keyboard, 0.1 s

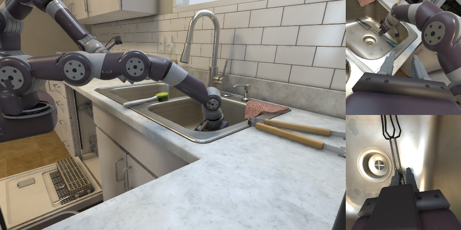R 184 385 749, 22 93 28, 77 1 -64, 18. L -159 125 756, 75 50 -43, -34 -26 -90, 45. Camera 425, 1 33 95, 100 -2 0

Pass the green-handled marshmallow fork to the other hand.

R> d1 f2 x18
